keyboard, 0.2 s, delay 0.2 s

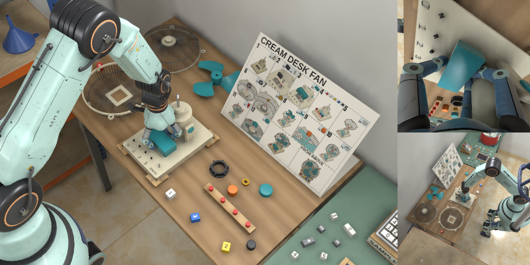R -109 1127 779, 4 100 -6, 76 1 65, 37, tips 0 -41 146, 6 18 138, -8 17 139. Base. Camera 1168, 0 81 58, 100 0 0

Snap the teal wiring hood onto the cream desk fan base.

> a2 r19 s2 z47 thumb 0 6 1 index 5 -3 1 middle -10 0 1
